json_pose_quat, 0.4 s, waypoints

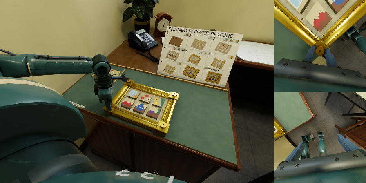R 373 -185 1047, 0 0 -100, 0 -100 0, 110. L 340 400 817, 0 0 -100, -73 -68 0, 34. Base. Head 37 43. Camera 95 50 1277, 58 44 -68, 61 -80 0
{"right": {"position": [0.373, -0.185, 1.047], "rotation": [0.000, -1.000, 0.000, 0.000], "gripper": 0.110}, "left": {"position": [0.340, 0.400, 0.817], "rotation": [0.001, -0.918, 0.398, 0.001], "gripper": 0.034}, "base": [0.000, 0.000, 0.000], "head": [0.650, 0.750]}

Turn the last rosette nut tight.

{"left": {"rotation": [0.001, -0.999, -0.047, 0.001]}, "head": [0.648, 0.750]}
